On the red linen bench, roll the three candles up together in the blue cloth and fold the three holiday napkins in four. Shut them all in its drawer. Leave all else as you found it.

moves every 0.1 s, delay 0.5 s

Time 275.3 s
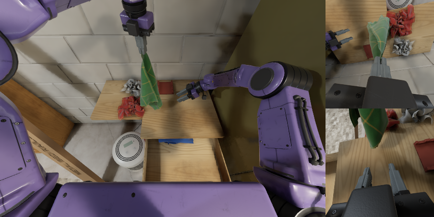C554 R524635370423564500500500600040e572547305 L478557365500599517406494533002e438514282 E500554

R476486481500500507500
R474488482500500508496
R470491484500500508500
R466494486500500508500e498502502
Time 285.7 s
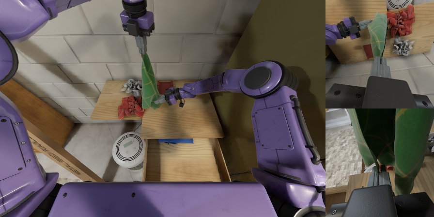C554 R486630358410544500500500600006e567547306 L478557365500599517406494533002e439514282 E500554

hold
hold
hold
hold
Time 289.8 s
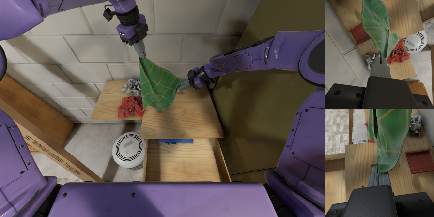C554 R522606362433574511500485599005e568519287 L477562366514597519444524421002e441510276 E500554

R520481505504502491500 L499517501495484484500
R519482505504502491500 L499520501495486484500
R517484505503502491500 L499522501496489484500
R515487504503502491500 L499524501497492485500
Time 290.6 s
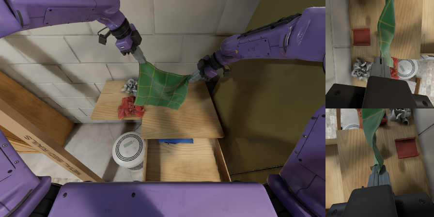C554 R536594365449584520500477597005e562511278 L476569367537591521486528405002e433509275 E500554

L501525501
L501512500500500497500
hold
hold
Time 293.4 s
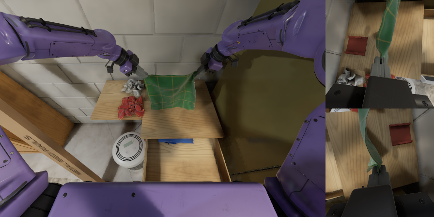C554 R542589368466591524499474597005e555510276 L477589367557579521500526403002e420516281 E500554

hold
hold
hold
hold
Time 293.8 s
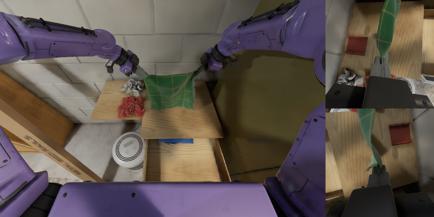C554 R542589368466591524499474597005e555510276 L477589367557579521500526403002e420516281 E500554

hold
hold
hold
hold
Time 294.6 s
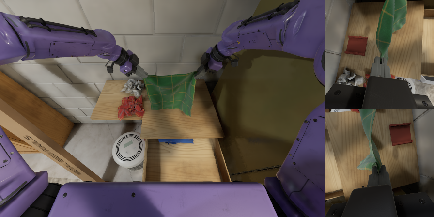C554 R542589368466591524499474597005e555510276 L477589367557579521500526403002e420516281 E500554

hold
hold
hold
hold
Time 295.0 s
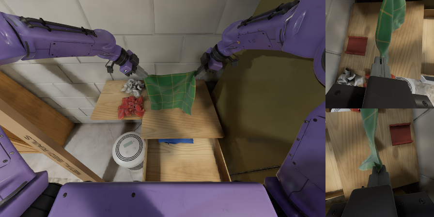C554 R542589368466591524499474597005e555510276 L477589367557579521500526403002e420516281 E500554

hold
hold
hold
hold
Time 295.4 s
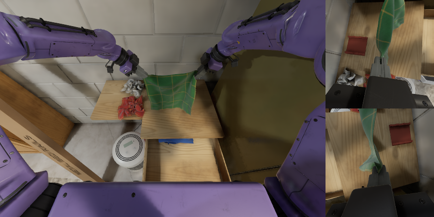C554 R542589367466591524499474597005e555510276 L477589367557579521500526403002e420516281 E500554

hold
hold
hold
hold
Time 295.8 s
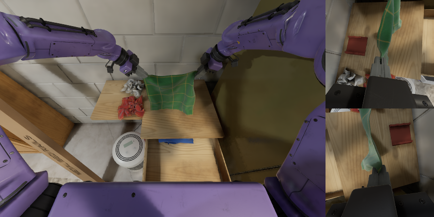C554 R542589368466591524499474597005e555510276 L477589367557579521500526403002e420516281 E500554

hold
hold
hold
hold
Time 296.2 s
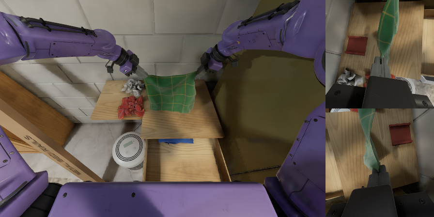C554 R542589368466591524499474597005e555510276 L477589367557579521500526403002e420516281 E500554

hold
hold
hold
hold
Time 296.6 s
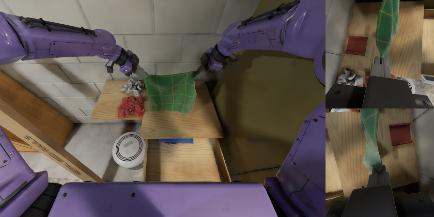C554 R542589368466591524499474597005e555510276 L477589367557579521500526403002e420516281 E500554

hold
hold
hold
hold
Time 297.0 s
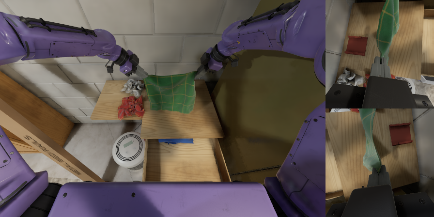C554 R542589368466591524499474597005e555510276 L477589367557579521500526403002e420516281 E500554

hold
hold
hold
hold
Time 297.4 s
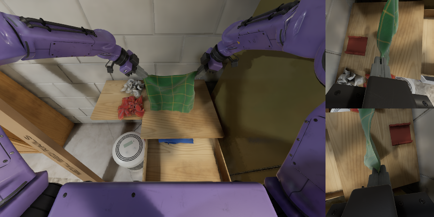C554 R542589368466591524499474597005e555510276 L477589367557579521500526403002e420516281 E500554

hold
hold
hold
hold
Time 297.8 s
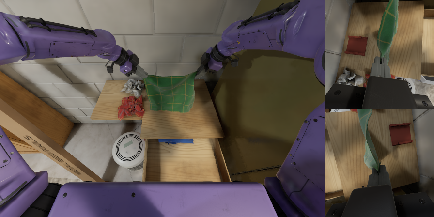C554 R542589368466591524499474597005e555510276 L477589367557579521500526403002e420516281 E500554

hold
hold
hold
hold
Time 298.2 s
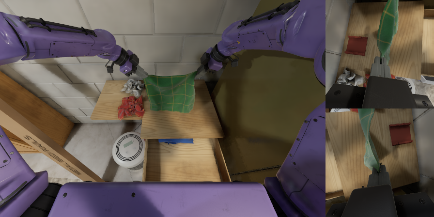C554 R542589368466591524499474597005e555510276 L477589367557579521500526403002e420516281 E500554

hold
hold
Re508499500
Re522499499
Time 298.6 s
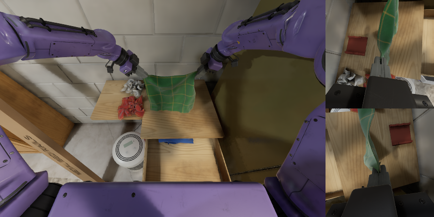C554 R542589368466591524499474597005e555510276 L477589367557579521500526403002e420516281 E500554

Re534499499
Re540502500
Re542504501
Re541507501
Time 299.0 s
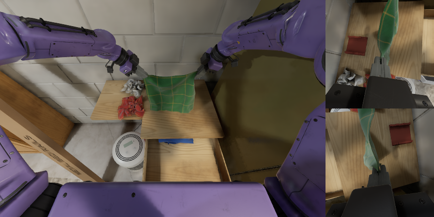C554 R542589368466591524499474597005e555510276 L477589367557579521500526403002e420516281 E500554

R500500500e538509502 L500500500
R501501503500501497500e521507504 L500500503
R502502506500502493500e500503505 L500500506500500499500
R503504510500504487500e479500507 L500501510499500498500
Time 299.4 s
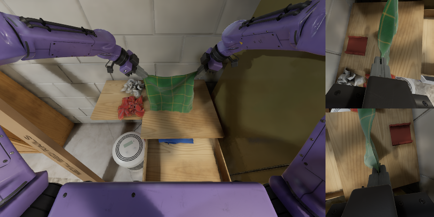C554 R542589368466591524499474597005e564510276 L477589367557579521500526403002e420516281 E500554

R504506513500505483500e466500509 L499501513
R504507515499505481500e459502511 L499501515499500497500
R505508516499506480500 L499501516
R506508516500506480500 L500501516500500498500
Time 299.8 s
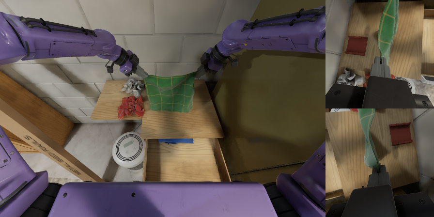C554 R543589368466591524499474597005e576512276 L476589368557579521500526403002e420516281 E500554

R507507515500505481500 L501501515500500498500
R505506513500504483500 L501501513500500498500
R504504510500503487500 L500500510
R502502506500502491500 L500500506500500499500
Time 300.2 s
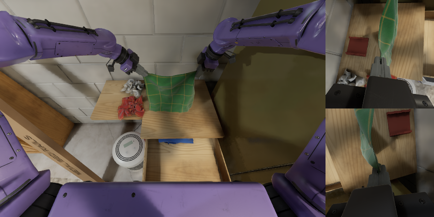C554 R544591372486596524500475597005e564513281 L477589372559578520500525403002e421520286 E500554

hold
hold
hold
hold
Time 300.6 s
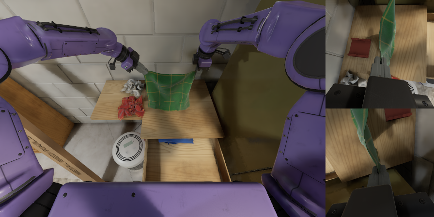C554 R546594377508597524500476597005e552517284 L477590377561577520500525403002e421523289 E500554

hold
hold
hold
hold
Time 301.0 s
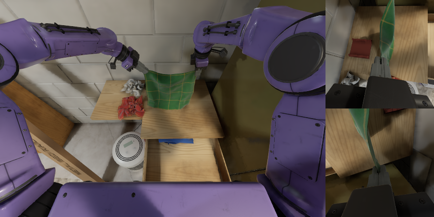C554 R547594378514596524500476597005e550518285 L477590378562576520500525403002e421524290 E500554

hold
hold
hold
hold
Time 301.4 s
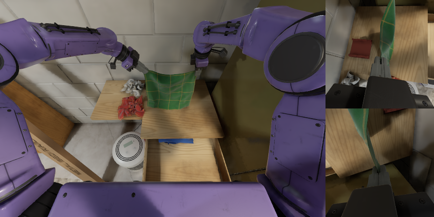C554 R546594378514596524500476597005e550518285 L477590378562576520500525403002e421524290 E500554

hold
hold
hold
hold
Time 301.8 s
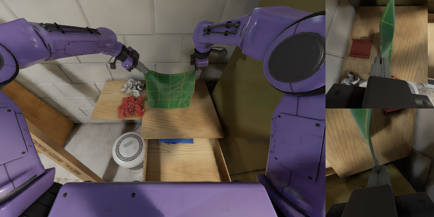C554 R546594378514596524500476597005e550518285 L477590378562576520500525403002e421524290 E500554

hold
hold
hold
hold
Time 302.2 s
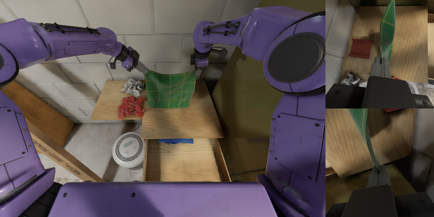C554 R546594378514596524500476597005e550518285 L477590378562576520500525403002e421524290 E500554

hold
hold
hold
hold
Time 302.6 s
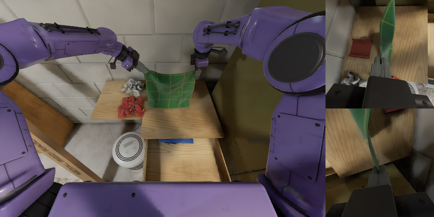C554 R546594378514596523500476597005e550518285 L477590378562576520500525403002e421524290 E500554

hold
hold
hold
hold
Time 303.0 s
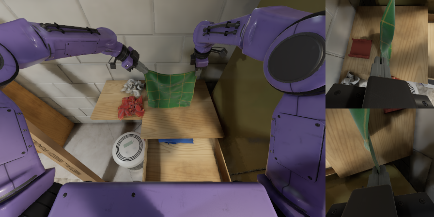C554 R546594378514596524500475597005e550517285 L477590378562576520500525403002e421524290 E500554

hold
hold
hold
hold
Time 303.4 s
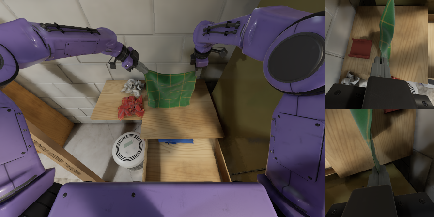C554 R546594378514596524500476597005e550518285 L477590378562576520500525403002e421524290 E500554

hold
hold
hold
R500500500
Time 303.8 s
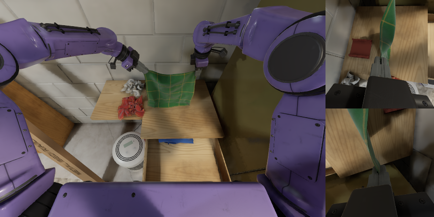C554 R546594378514596524500476597005e550518285 L477590378562576520500525403002e421524290 E500554

hold
hold
hold
hold
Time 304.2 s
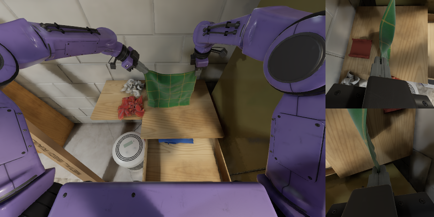C554 R546594378514596524500476597005e550517285 L477590378562576520500525403002e421524290 E500554

hold
R501498500 L500497500
R502496500 L499495500499500500500
R502493500 L499492501
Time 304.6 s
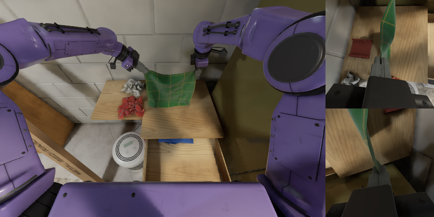C554 R546594378514596524500476597005e550518285 L477590378562576520500525403002e421524290 E500554

R502492501 L499492501
R502492501 L499492501
R502493501 L499493501
hold
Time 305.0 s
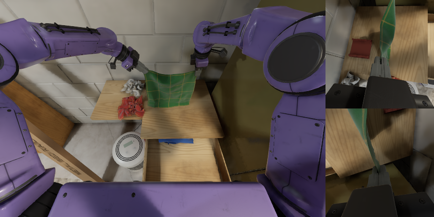C554 R547594378514596524500476597005e550518285 L477590378562576520500525403002e421524290 E500554

hold
hold
hold
hold
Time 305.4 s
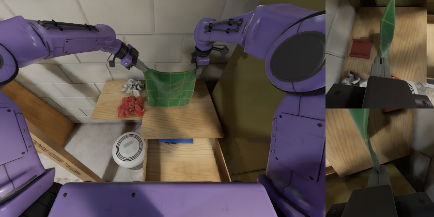C554 R547592379514596524500476597005e551517285 L476587379562576519500524403002e421523290 E500554

hold
hold
hold
hold
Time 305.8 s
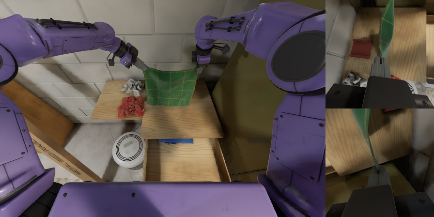C554 R547591379514596524500476597005e551517285 L476586379562576519500524403002e421523290 E500554

hold
hold
hold
hold
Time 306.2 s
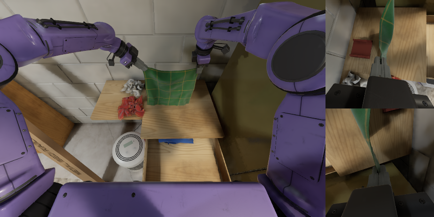C554 R547591379514596524500476597005e551517285 L476586379562576519500524403002e421523290 E500554

hold
hold
hold
hold
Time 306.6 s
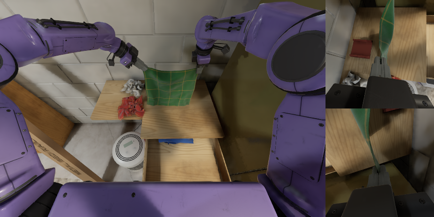C554 R547591379514596524500476597005e551517285 L476586379562576519500524403002e421523290 E500554

hold
R501502491499500500500 L500503491499500500500
R501505483498500500500 L500506483e497491490
R502508474498500500500 L499509474498500500500
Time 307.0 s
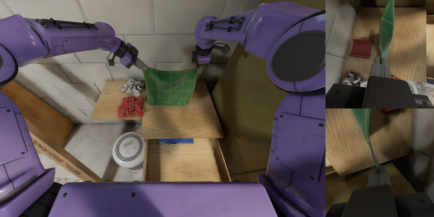C554 R547591379514596524500476597005e551517285 L476586379562576519500524403002e421523290 E500554

R502510470497500500500 L499510470497500500500
R501511469497500500500 L499511469497500500500
R500511471496500500500 L500512471497500500500
R500512473496500500500 L500512473497500500500
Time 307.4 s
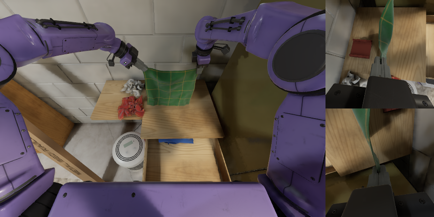C554 R548591377514596523500477597005e551516283 L476587376562577518500523403002e420522288 E500554

R501513475496500500500 L500513475496500500500
R501513475497500500500 L500513475496500500500
R501513475497500500500 L500513475496500500500
R500514474497500500500 L500513474
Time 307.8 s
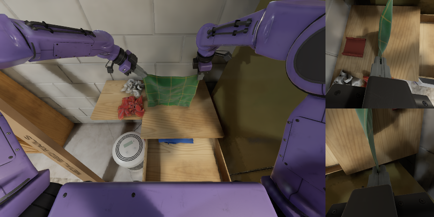C554 R548594368514597521500479598005e551513280 L476590368562577517500521402002e418519285 E500554

R500514475497500500500 L500514475497500501500
R500515475496500500500 L501515476497500501500
R500515476497500500500 L501516476497500500500e498496494
R500516477497500500500 L501516477497500500500
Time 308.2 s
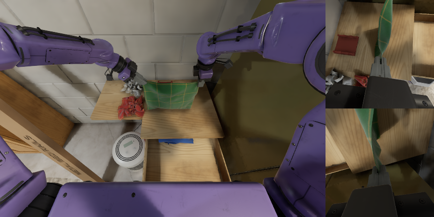C554 R548599358514598517500483599005e551509274 L476595358562577513501517401002e415517280 E500554

R501516477497500500500 L500516477497500500500
R501517477497500500500 L500516476497501500500
R501517476 L500516476497501500500
R500517477497500500500 L500517476497500500500
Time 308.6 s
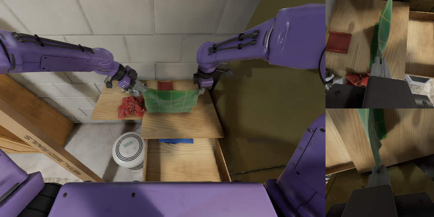C554 R548604351514598514500486599005e551508272 L476600351561578511501514401002e414516278 E500554

R500517476 L500517477497500500500
R500517476497500500500 L500517477497500500500
R500517476497500500500e495499495 L500517477
R500516476 L500517476498500500500
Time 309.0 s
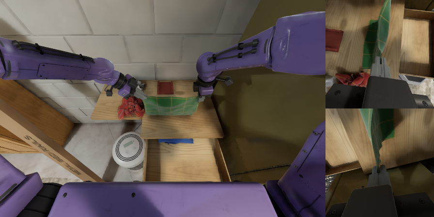C554 R548609343514599510500489599005e551507270 L476605343562578509500511401002e412515276 E500554

R500516476498500500500 L500516475498500500500
R500517474498500500500 L500517473497500500500
R501518471497500500500 L500518471
R501519469 L501519469497500501500
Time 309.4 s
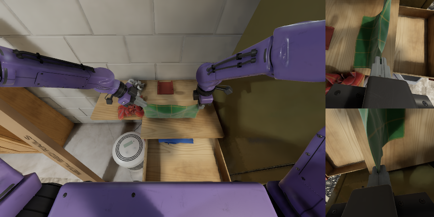C554 R548615335514599508500492600005e550506268 L476611335562578506500508400002e410515275 E500554

R501519467497500500500 L501519467
R500520466 L500520466497500500500e494503499
R500519466498500500500 L500520466
R501518468497500500500 L500518469498500500500
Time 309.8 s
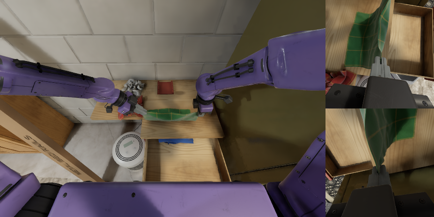C554 R548622326514599505500495600005e549506266 L476617326562578504500505400002e407516274 E500554

R501516472 L500516472498500500500
R501513479498500500500 L500512479
R500509486 L500509486
R500506499 L500506499
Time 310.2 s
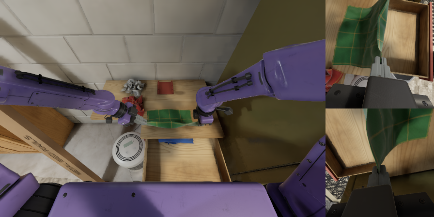C554 R548628315514599503500497600005e547505265 L476624314562579502500502400002e404517273 E500554

R500504511 L500504511
R500502525 L500502525
R500501534 L500501534
R500501535 L501501535
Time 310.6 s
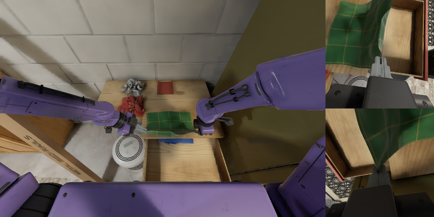C554 R548633307514599500500500600005e546506265 L476628307562579501500501400002e402519274 E500554

R500501530 L501501530
R500500519 L500500519
hold
hold
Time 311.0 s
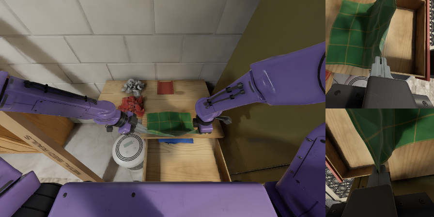C554 R548634313514599500500500600005e547508270 L476630313562579500500500400002e403521277 E500554

hold
hold
hold
hold
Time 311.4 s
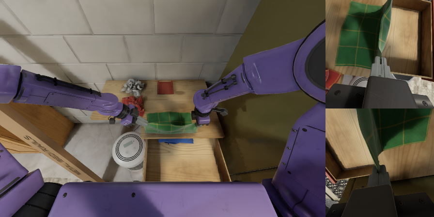C554 R548634320514599500500500600005e547510274 L476630320562579500500500400002e405522280 E500554

hold
hold
hold
hold
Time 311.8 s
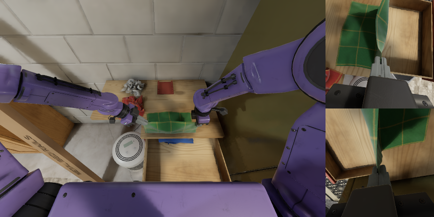C554 R548634321514599500500500600005e547510274 L476630321562579501500500400002e405522281 E500554

hold
hold
hold
hold
